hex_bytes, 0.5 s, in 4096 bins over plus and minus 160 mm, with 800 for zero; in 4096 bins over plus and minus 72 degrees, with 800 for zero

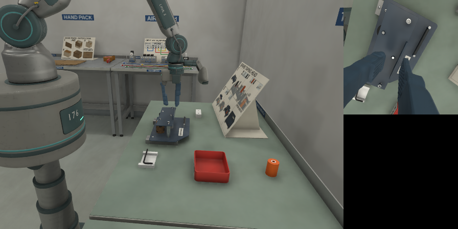R 19 333 939, 0 100 1, 100 0 5, 30. Base. Camera 1324, 1 38 92, 100 -1 0

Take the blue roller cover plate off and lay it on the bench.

7A880F7F77FA7F78B3ABB800800800
